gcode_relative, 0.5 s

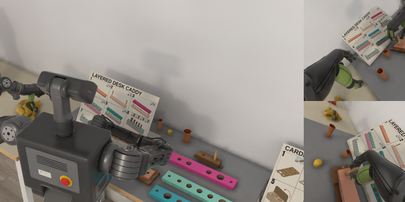R 420 123 76, 13 5 -99, 79 60 13, 13, tips 14 31 124, 24 58 126, 6 61 125, -10 43 56, -22 42 51. L 443 403 182, 26 -24 -94, -77 54 -35, 70, tips 15 -5 124, 24 -89 125, 6 -90 125, -10 -40 66, -21 -39 59. Base. Camera -853 -616 1300, 78 28 -57, 36 -93 4

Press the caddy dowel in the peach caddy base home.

T1 G91 G1 X0.2 Y-0.6 Z26.1 A0.0 B0.0 C0.0 S27.9
T1 M100 (thumb) 0.0 1.3 1.0
T1 M100 (index) -1.1 -0.4 -1.0
T1 M100 (middle) 0.0 0.7 -0.1
T1 M100 (ring) 0.3 -1.6 5.3
T1 M100 (little) 1.3 -2.2 6.8
T2 G91 G1 X0.0 Y0.0 Z0.0 A0.0 B0.0 C0.0 S70.1
